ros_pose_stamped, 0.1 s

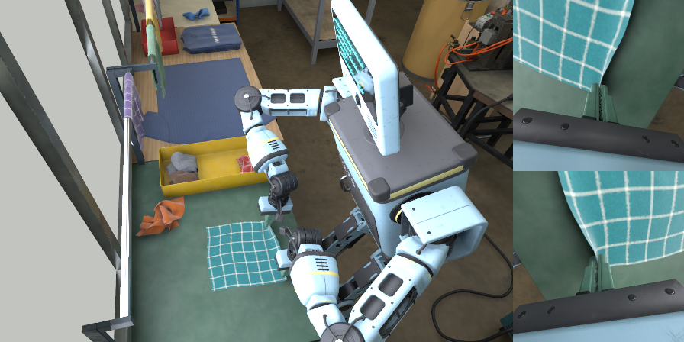R 353 -84 27, 22 4 -98, 98 1 22, 2. L 346 114 28, 21 -4 -98, -98 -1 -21, 2. Base. Camera 564 574 1086, -16 -64 -75, -97 22 2
right_pose: {position: {x: 0.3528, y: -0.0843, z: 0.0270}, orientation: {x: 0.698, y: 0.708, z: 0.092, w: 0.062}}
right_gripper: {position: 0.0018}
left_pose: {position: {x: 0.3456, y: 0.1144, z: 0.0275}, orientation: {x: -0.707, y: 0.700, z: -0.089, w: 0.059}}
left_gripper: {position: 0.0017}
base: {forward: 0.0000, left: 0.0000, turn_left: 0.000}

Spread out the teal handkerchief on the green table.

right_pose: {position: {x: 0.3517, y: -0.0844, z: 0.0270}, orientation: {x: 0.699, y: 0.709, z: 0.078, w: 0.052}}
right_gripper: {position: 0.0168}
left_pose: {position: {x: 0.3448, y: 0.1140, z: 0.0266}, orientation: {x: -0.707, y: 0.701, z: -0.074, w: 0.053}}
left_gripper: {position: 0.0167}
base: {forward: 0.0002, left: 0.0001, turn_left: 0.000}
